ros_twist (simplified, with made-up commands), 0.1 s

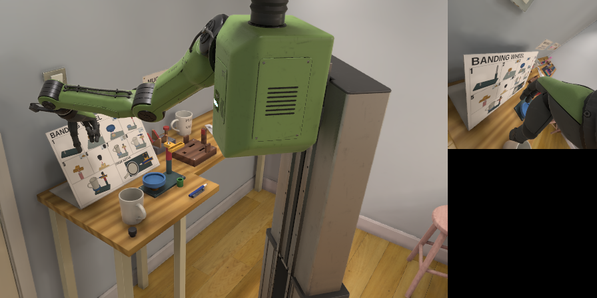R 417 -559 246, -16 15 -98, -51 -86 -5, 67, tips 15 5 124, 23 87 125, 6 89 125, -10 40 66. Base. Camera 324 710 892, -25 -85 -47, -97 25 5

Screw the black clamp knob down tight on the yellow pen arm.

twist: {linear: {x: -0.025, y: 0.044, z: -0.028}, angular: {x: 0.35, y: 0.29, z: 0.52}}
gripper: {position: 0.045}
thumb: {thumb_x: 0.000, thumb_y: 0.034, thumb_z: 0.000}
index: {index_x: 0.000, index_y: -0.031, index_z: 0.001}
middle: {middle_x: 0.000, middle_y: -0.041, middle_z: 0.001}
ring: {ring_x: 0.000, ring_y: 0.000, ring_z: 0.000}
cmd_vel: {linear: {x: 0.000, y: 0.000}, angular: {z: 0.00}}
